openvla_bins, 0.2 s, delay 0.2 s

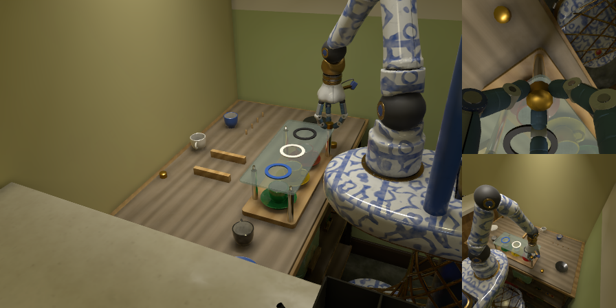R 332 -103 1392, 7 85 53, -6 53 -84, 22, tips 0 -19 146, 17 10 146, -17 9 146. Base. Camera 839, -7 -84 -53

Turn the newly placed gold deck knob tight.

128 128 128 134 205 177 9 128 128 128 128 128 128 127 128 128 128 128 128
